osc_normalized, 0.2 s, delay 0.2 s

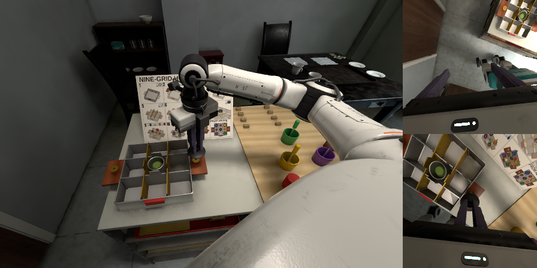R 438 -232 158, -1 0 -100, 4 -100 0, 15. L 301 322 497, 0 0 -100, 0 -100 0, 128. Base. Head -34 45. Camera 137 -46 572, 59 -40 -70, -57 -82 0

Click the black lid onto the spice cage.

[0.149, 0.248, -0.035, 0.001, 0.006, 0.027, 0.89, 0.000, 0.000, 0.000, 0.000, 0.000, 0.000, -1.00, 0.000, 0.000, 0.000, 0.000, 0.000]
